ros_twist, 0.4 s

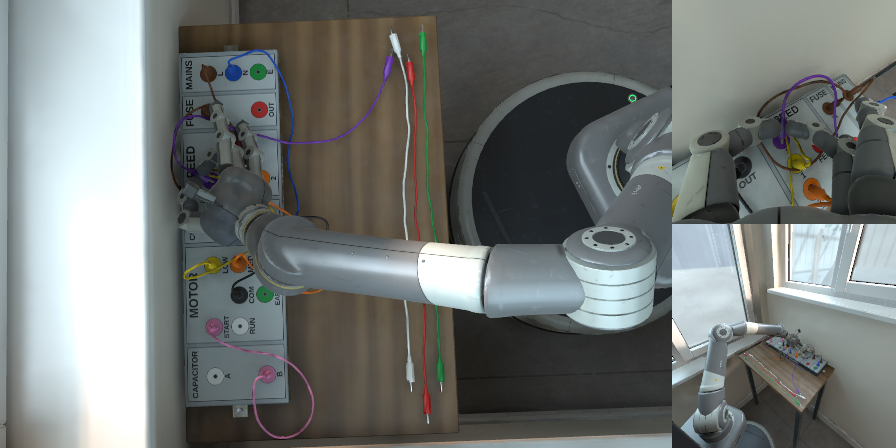R 722 -294 76, 28 -70 -65, -85 -50 17, 4, tips 0 -16 159, 30 100 174, 0 11 160, -30 95 176. Base. Camera 614 12 1373, -4 -11 -99, -90 43 -1

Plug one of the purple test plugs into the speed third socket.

twist: {linear: {x: 0.006, y: -0.003, z: 0.003}, angular: {x: -0.23, y: -0.18, z: 0.16}}
gripper: {position: 0.000}
thumb: {thumb_x: 0.000, thumb_y: 0.000, thumb_z: 0.000}
index: {index_x: 0.000, index_y: 0.000, index_z: 0.000}
middle: {middle_x: 0.000, middle_y: 0.000, middle_z: 0.000}
ring: {ring_x: 0.000, ring_y: 0.000, ring_z: 0.000}
cmd_vel: {linear: {x: 0.000, y: 0.000}, angular: {z: 0.000}}
